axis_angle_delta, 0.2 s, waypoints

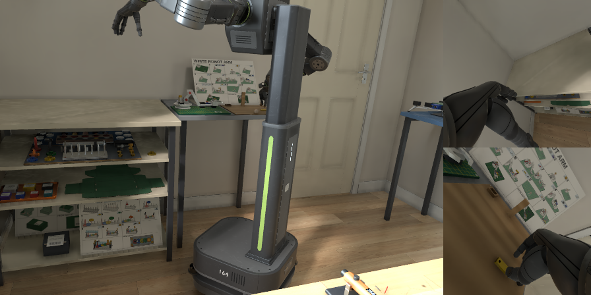R 188 -492 848, -8 -14 -99, 79 -62 2, 11, tips 13 22 104, 12 56 105, 5 36 63, -8 33 55, -18 33 50. L 378 402 1196, 0 0 -100, -100 0 0, 81, tips 13 10 103, 18 -89 104, 3 -90 105, -11 -90 102, -24 -88 86. Base. Camera -635 1472 1205, 46 -84 -29, -86 -50 6

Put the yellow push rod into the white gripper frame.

right position: -0.5 -0.2 -1.6; rotation: -0.11 0.16 -0.98 2.2; gripper: 1.1; thumb: -0.1 0.1 0.0; index: 0.0 0.0 0.0; middle: 0.0 0.0 0.0; ring: 0.0 0.0 0.0; little: 0.0 0.0 0.0
left position: 0.0 0.0 0.0; rotation: -0.50 0.87 0.01 0.1
